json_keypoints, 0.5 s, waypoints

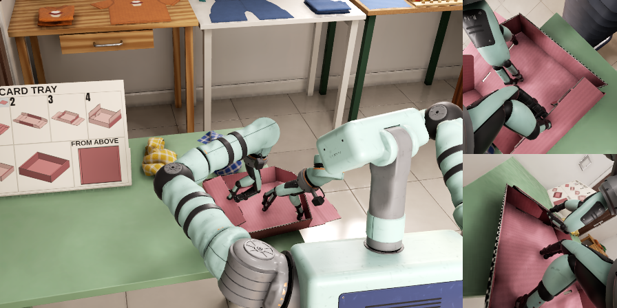R 526 57 13, 2 2 -100, 51 86 3, 81, tips 13 -7 102, 18 89 104, 4 90 105. L 539 191 62, -14 78 -61, -11 60 79, 0, tips 13 -28 103, 18 -37 103, 3 -37 105. Base. Camera -542 397 972, 81 -15 -57, -16 -99 3
{"right": {"points": [524.0, 54.6, 132.9, 500.7, 13.8, 11.6, 551.8, 100.4, 14.3], "thumb": [13.4, -7.4, 102.0], "index": [17.9, 89.0, 104.3], "middle": [3.5, 89.8, 105.1]}, "left": {"points": [555.7, 98.1, 135.2, 538.2, 197.4, 69.4, 540.5, 185.3, 53.6], "thumb": [12.7, -27.5, 103.1], "index": [17.7, -37.3, 103.4], "middle": [3.1, -37.0, 104.6]}, "base": [0.0, 0.0, 0.000]}

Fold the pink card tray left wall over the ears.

{"right": {"points": [525.2, 55.4, 121.7, 502.5, 17.0, 1.7, 548.0, 93.7, 1.7], "thumb": [13.3, -6.4, 102.2], "index": [17.9, 89.2, 104.5], "middle": [3.1, 81.7, 107.1]}, "left": {"points": [557.8, 94.5, 120.5, 539.4, 197.0, 60.0, 541.5, 185.7, 43.6], "thumb": [16.7, -60.5, 85.1], "index": [15.3, -22.8, 95.7], "middle": [5.4, -24.4, 95.8]}}
